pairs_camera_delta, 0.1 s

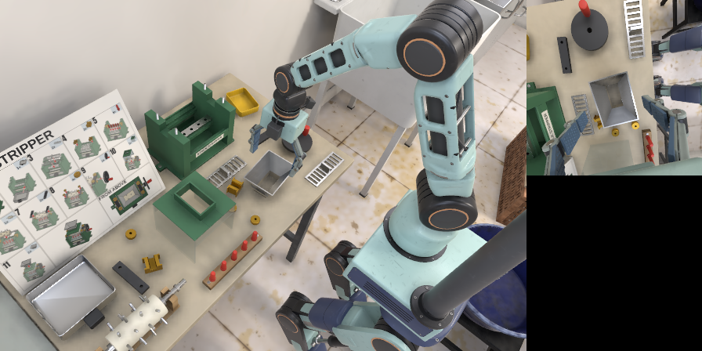R 27 -43 1125, -14 59 79, 82 52 -24, 114. Base. Camera 1749, 13 -59 -80

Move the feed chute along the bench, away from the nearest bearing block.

position x=-3 y=+12 z=+16 rotation rx=+0.1 ry=-0.3 rz=-0.4 | base forward=+0 left=+0 turn_left=+0.0
